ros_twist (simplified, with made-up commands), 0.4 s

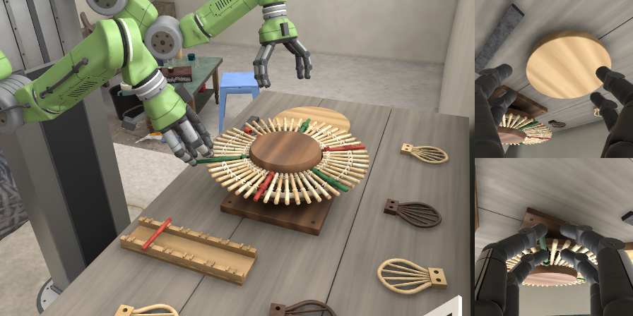R 443 -36 112, 36 30 -89, -64 77 0, 14, tips 19 -15 146, 18 15 146, -18 16 147, -18 -15 147. L 416 347 129, 28 -17 -94, 53 85 0, 99, tips 18 58 147, 18 -57 147, -18 -58 147, -18 57 146. Base. Camera 929 -579 537, -50 69 -52, 82 57 -4

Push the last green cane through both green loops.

right_twist: {linear: {x: 0.043, y: 0.034, z: 0.003}, angular: {x: 0.00, y: 0.00, z: 0.00}}
right_gripper: {position: 0.018}
right_thumb: {thumb_x: -0.002, thumb_y: -0.005, thumb_z: 0.002}
right_index: {index_x: 0.000, index_y: 0.000, index_z: 0.000}
right_middle: {middle_x: 0.000, middle_y: 0.000, middle_z: 0.000}
right_ring: {ring_x: 0.000, ring_y: 0.000, ring_z: 0.000}
left_twist: {linear: {x: -0.001, y: -0.001, z: 0.001}, angular: {x: 0.00, y: 0.00, z: 0.00}}
left_gripper: {position: 0.099}
left_thumb: {thumb_x: 0.000, thumb_y: 0.000, thumb_z: 0.000}
left_index: {index_x: 0.000, index_y: 0.000, index_z: 0.000}
left_middle: {middle_x: 0.000, middle_y: 0.000, middle_z: 0.000}
left_ring: {ring_x: 0.000, ring_y: 0.000, ring_z: 0.000}
cmd_vel: {linear: {x: 0.000, y: 0.000}, angular: {z: 0.000}}
